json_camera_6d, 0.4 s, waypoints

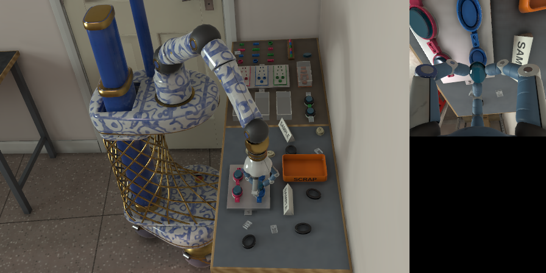R 180 169 1612, 10 74 67, 70 42 -58, 30, tips 0 -23 132, 20 11 133, -20 11 133. Base. Camera 2035, -11 -74 -67
{"arm": {"position": [0.180, 0.169, 1.612], "rotation": [0.708, -0.524, 0.473, 0.699, 0.424, -0.576], "gripper": 0.030, "thumb": [0.000, -0.023, 0.132], "index": [0.020, 0.011, 0.133], "middle": [-0.020, 0.011, 0.133]}, "base": [0.000, 0.000, 0.000]}

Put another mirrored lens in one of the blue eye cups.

{"arm": {"position": [0.184, 0.175, 1.625], "rotation": [0.714, -0.522, 0.466, 0.691, 0.423, -0.586], "gripper": 0.015, "thumb": [0.000, -0.019, 0.129], "index": [0.011, 0.007, 0.128], "middle": [-0.012, 0.007, 0.128]}, "base": [0.000, 0.000, 0.000]}
